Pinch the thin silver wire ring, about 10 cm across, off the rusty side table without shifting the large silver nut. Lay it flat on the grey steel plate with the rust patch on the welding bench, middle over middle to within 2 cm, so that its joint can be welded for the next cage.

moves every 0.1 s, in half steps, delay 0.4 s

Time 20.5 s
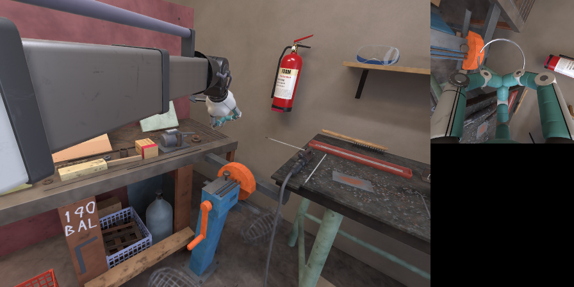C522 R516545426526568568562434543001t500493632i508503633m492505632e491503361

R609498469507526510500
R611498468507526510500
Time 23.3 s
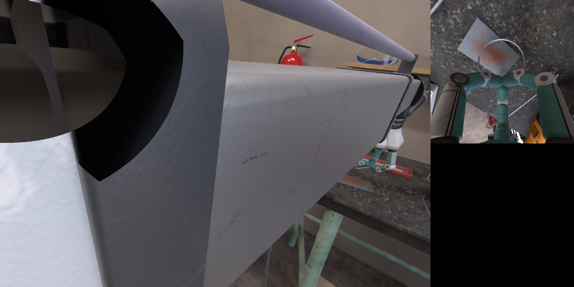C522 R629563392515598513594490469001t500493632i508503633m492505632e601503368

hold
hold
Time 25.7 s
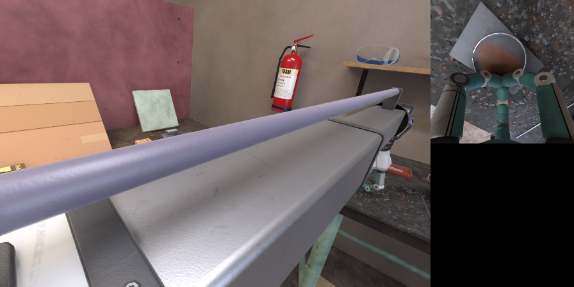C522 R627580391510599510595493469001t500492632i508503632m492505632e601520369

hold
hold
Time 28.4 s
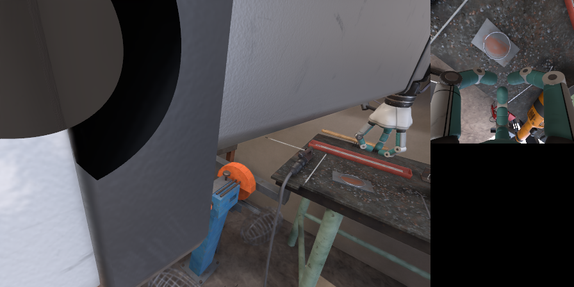C522 R627549390510599510595493469018t500483633i515509633m485509633e601488369

hold
hold
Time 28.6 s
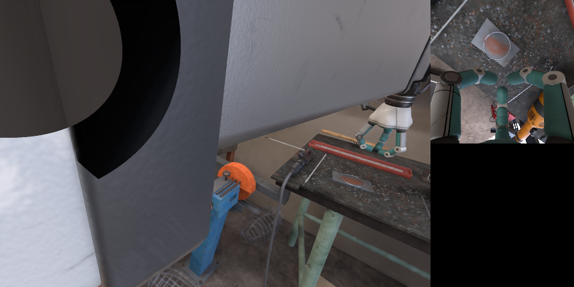C522 R627549390510599510595493469018t500483633i515509633m485509633e601488369

hold
hold
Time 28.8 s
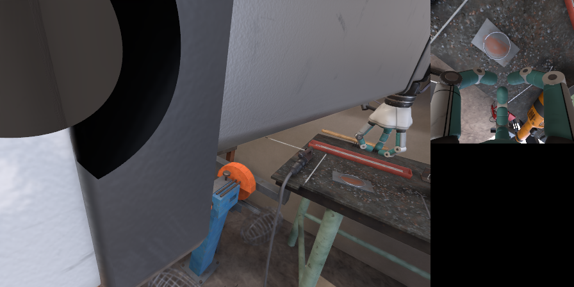C522 R627549391510599510595493469018t500483633i515509633m485509633e601488369

hold
hold
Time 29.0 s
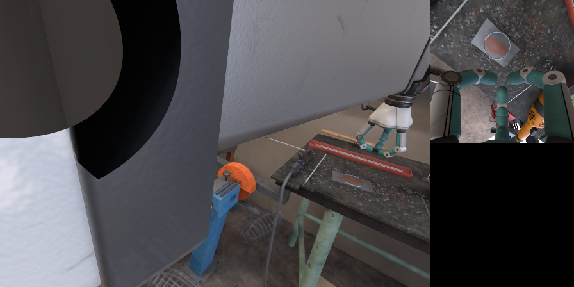C522 R627549390510599510595493469018t500483633i515509633m485509633e601488369

done
